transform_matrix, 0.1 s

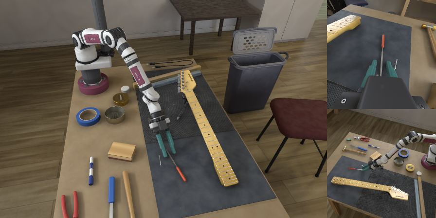R 569 319 870, 72 17 -68, 24 -97 1, 28. Camera 1149 178 1637, -74 15 -66, 20 98 0
matrix: 0.655 0.241 0.716 0.569 0.166 -0.971 0.174 0.319 0.737 0.005 -0.676 0.870; gripper: 0.028

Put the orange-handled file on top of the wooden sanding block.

matrix: 0.666 0.240 0.706 0.590 0.168 -0.971 0.172 0.323 0.727 0.004 -0.687 0.872
